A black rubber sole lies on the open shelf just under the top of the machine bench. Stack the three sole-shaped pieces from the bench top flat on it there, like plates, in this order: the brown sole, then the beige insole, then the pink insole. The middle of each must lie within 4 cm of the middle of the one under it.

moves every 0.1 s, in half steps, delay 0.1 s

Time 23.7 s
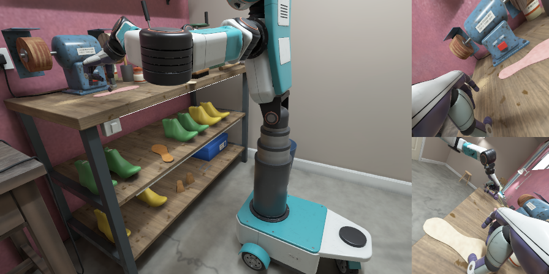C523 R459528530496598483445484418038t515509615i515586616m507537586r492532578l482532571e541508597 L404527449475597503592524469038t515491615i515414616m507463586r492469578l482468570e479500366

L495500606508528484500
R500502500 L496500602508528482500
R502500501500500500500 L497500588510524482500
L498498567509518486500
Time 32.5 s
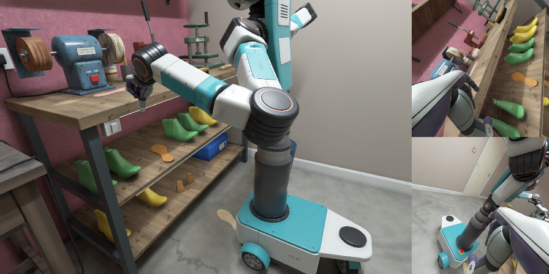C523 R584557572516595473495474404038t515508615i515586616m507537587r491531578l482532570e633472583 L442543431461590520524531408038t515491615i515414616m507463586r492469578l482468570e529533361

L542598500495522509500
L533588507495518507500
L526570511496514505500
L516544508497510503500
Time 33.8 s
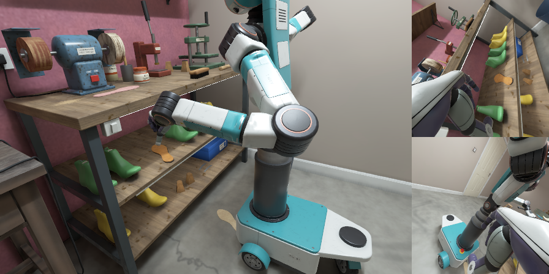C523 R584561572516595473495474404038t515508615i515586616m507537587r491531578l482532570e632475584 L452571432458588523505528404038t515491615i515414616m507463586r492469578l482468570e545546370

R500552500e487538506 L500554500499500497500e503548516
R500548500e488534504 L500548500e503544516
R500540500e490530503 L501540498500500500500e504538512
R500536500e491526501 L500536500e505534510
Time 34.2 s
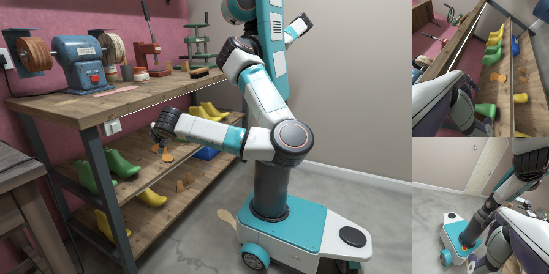C523 R584573572517595474495474404038t515508615i515586616m507537587r491531578l482532570e629483585 L452583432459588523505528404038t515491615i515414616m507463586r492469578l482468570e546556374

R500534500e491526501 L500536500e503534510
R503534499e490526499 L500534500e503534510
R503538499e489528501 L500538500e502536511
R500536500e489528502 L500538500e502536511
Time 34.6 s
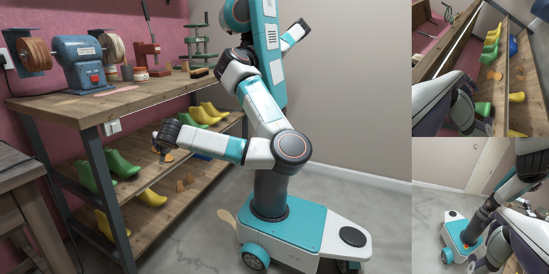C523 R584581572517595473495474404038t515508615i515586616m507537587r491531578l482532570e627489585 L452591432458588523505528404038t515491615i515414616m507463586r492469578l482468570e547564376

R500534500e489526501 L500536500e502534511
R500534500e489526501 L500534500e503532510
R500538500498500499500e489528502 L500536500e502534511
R500538500e489530502 L500538500e504536514
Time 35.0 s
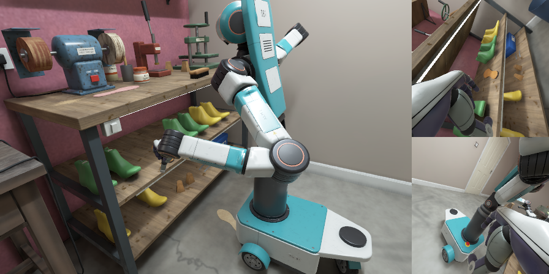C523 R584589572517595473495474404038t515508615i515586616m507537587r491531578l482532570e625495585 L452599432458588523505528404038t515491615i515414616m507463586r492469578l482468570e547571378

R500534500500500500500e490526499 L500534500e504534512
R500536500e490526499 L501534498e504534512
R501538498e488528498 L501538498e504536514
R500540500e488530498 L500540500e503540516
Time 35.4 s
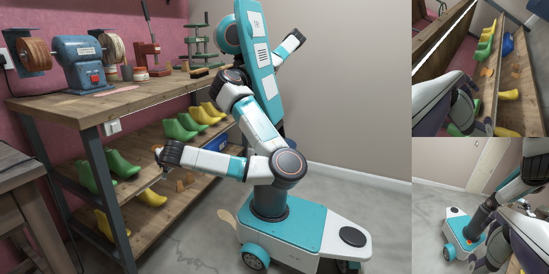C523 R584598572517595473495474404038t515508615i515586616m507537587r491531578l482532570e623501585 L452608432458588523505528404038t515491615i515414616m507463586r492469578l482468570e548579381

R500540500e488530498 L500540500e504542518
R500534500e489526494 L500534500e503540516
R502524501501500503500e493518489 L500524500e504532514
R501514498e498512493 L500512500502500501500e502522511
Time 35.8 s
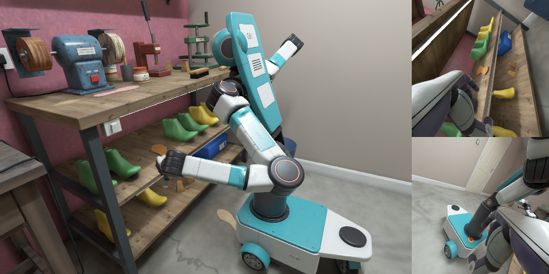C523 R584606572517595473495474404038t515508615i515586616m507537587r491531578l482532570e620508585 L452616432458588523506528404038t515491615i515414616m507463586r492469578l482468570e549588385

Re501506496 Le502512507
hold
hold
R502500501
hold
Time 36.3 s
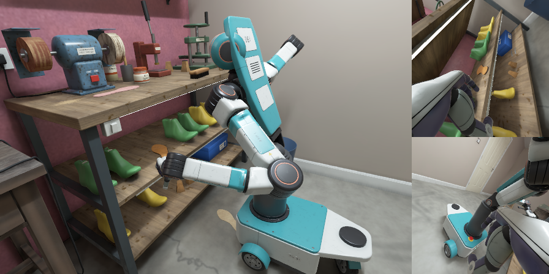C523 R584607572516595474495474404038t515508615i515586616m507537587r491531578l482532570e620509583 L452617432458588524505528404038t515491615i515414616m507463586r492469578l482468570e549591386

R500500500 L504510506499502502500
L512530521497508501500
L521552537497516501500
L530570548494520504500
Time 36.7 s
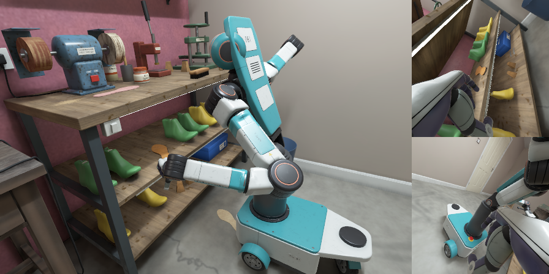C523 R584607572516595474495474404038t515508615i515586616m507537587r491531578l482532570e620509584 L453620434458587524503528404038t515491615i515414616m507463586r492469578l482468570e549592387

L534580554494520506500
L537582557493518508500
L538584555491518507500e510500508
L539584554491518507500e503496499
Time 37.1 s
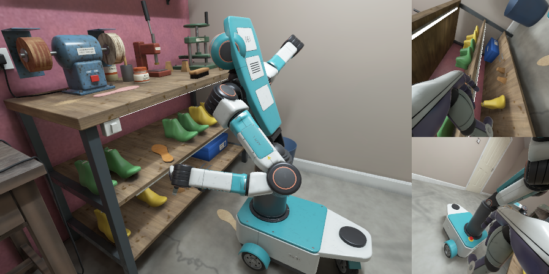C523 R584607572516595474495474404038t515508615i515586616m507537587r491531578l482532570e620509584 L459634444458587526489524404038t515491615i515414616m507463586r492469578l482468570e552597393

L541584552492518506500
L541582552492518504500
L542582550494520500500e482514498
L542584549494520498500e469514491
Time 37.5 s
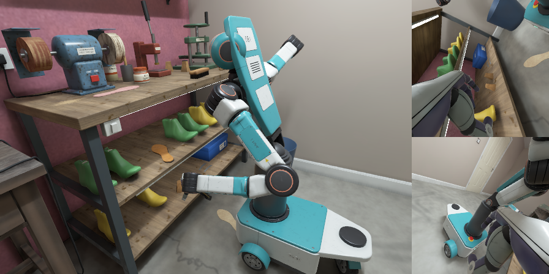C523 R584607572516595474495474404038t515508615i515586616m507537587r491531578l482532570e620509584 L469655458457586527473516405038t515491615i515414616m507463586r492469578l482468570e553599396

L543584547495522496500
L543582547498524493500
L543582547499526489500
L546582545498528489500e462544525
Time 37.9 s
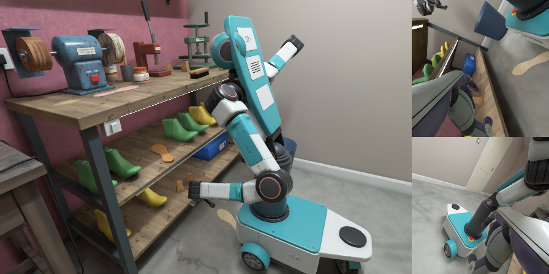C523 R584607572516595474495474404038t515508615i515586616m507537587r491531578l482532570e620509584 L479674469464588530458514410038t515491615i515414616m507463586r492469578l482468570e546604396

L546582544498528487500e459546532
L546580545497528484500e452546534
L546580545496530482500e448546539
L548580546494530481500e447548549
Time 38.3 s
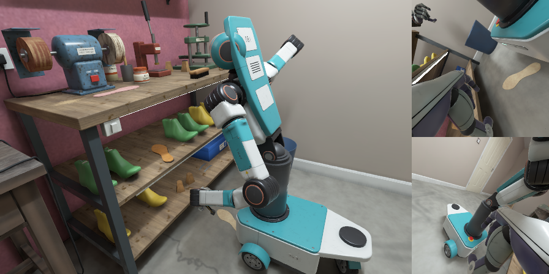C523 R584607572516595474495474404038t515508615i515586616m507537587r491531578l482532570e620509584 L488691478478591535443517419038t515491615i515414616m507463586r492469578l482468570e537614403

L548578546492528480500e448546558
L549578547488528479500
L551576547484526480500
L554574551481524481500e440536575
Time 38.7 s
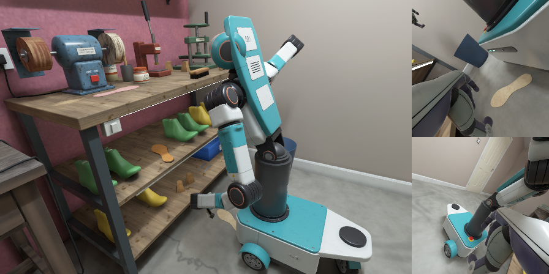C523 R584607572516595474495474404038t515508615i515586616m507537587r491531578l482532570e620509584 L501711490502595531428523434038t515491615i515414616m507463586r492469578l482468570e525624415

L554574551478522484500e430530575
L556576547472518490500e444524589
L553570544472514497500
L545556537474508502500
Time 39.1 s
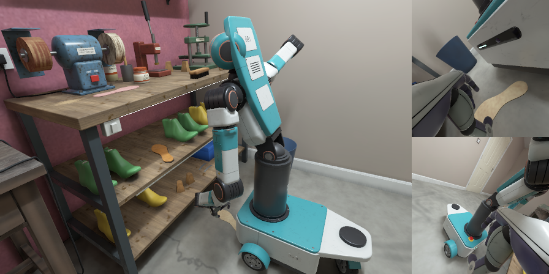C523 R584607572516595474495474404038t515508615i515586616m507537587r491531578l482532570e620509584 L513729500517598513421521443038t515491615i515414616m507463586r492469578l482468570e512631434

L529538525480504504500
L515516512490502503500
hold
hold
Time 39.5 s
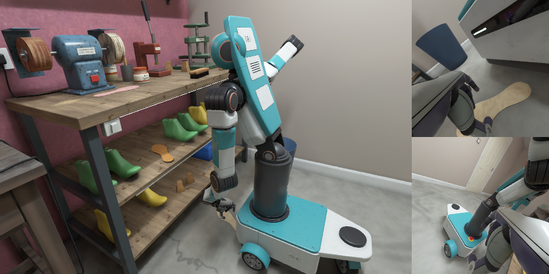C523 R584607572516595474495474404038t515508615i515586616m507537587r491531578l482532570e620509584 L520738505516599498418512444038t515491615i515414616m507463586r492469578l482468570e510633448

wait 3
L498500499
hold
hold
L500500500
hold
L502500501
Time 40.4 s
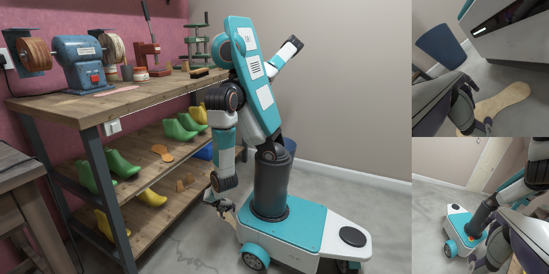C523 R584607572516595474495474404038t515508615i515586616m507537587r491531578l482532570e620509584 L520738505516599498418512444038t515491615i515414616m507463586r492469578l482468570e510633448

L508512494502500507500
L517526487501500515500
L519532488502500520500
L513532492503500522500
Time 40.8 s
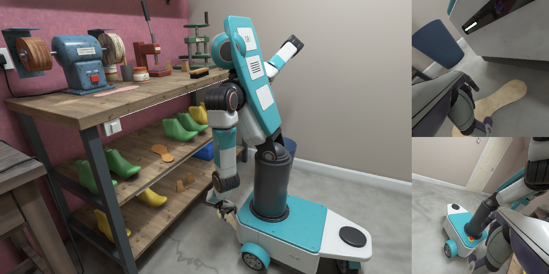C523 R584607572516595474495474404038t515508615i515586616m507537587r491531578l482532570e620509584 L522742503508600499417506444038t515491615i515414616m507463586r492469578l482468570e512632447

L508532496501500515500
L503532499
L499528502502500501500
L502522501
